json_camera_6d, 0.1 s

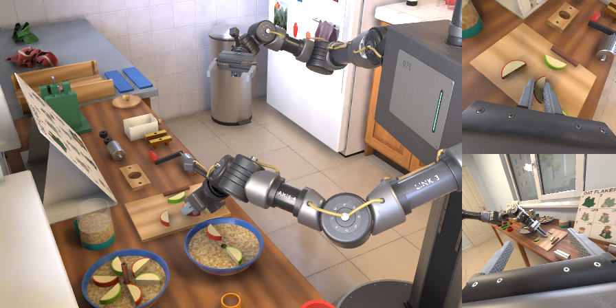R -6 -237 1511, -26 56 -79, -97 -15 21, 110. L -106 139 1302, -53 44 73, 60 -42 68, 20. Camera 816, -1 -86 -51
{"right": {"position": [-0.006, -0.237, 1.511], "rotation": [0.001, -0.816, -0.578, -0.966, -0.151, 0.212], "gripper": 0.110}, "left": {"position": [-0.106, 0.139, 1.302], "rotation": [-0.603, -0.796, 0.044, 0.600, -0.417, 0.683], "gripper": 0.020}}

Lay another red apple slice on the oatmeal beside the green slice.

{"right": {"position": [-0.006, -0.237, 1.511], "rotation": [0.001, -0.816, -0.578, -0.966, -0.151, 0.212], "gripper": 0.110}, "left": {"position": [-0.104, 0.122, 1.285], "rotation": [-0.620, -0.784, 0.024, 0.568, -0.428, 0.702], "gripper": 0.017}}
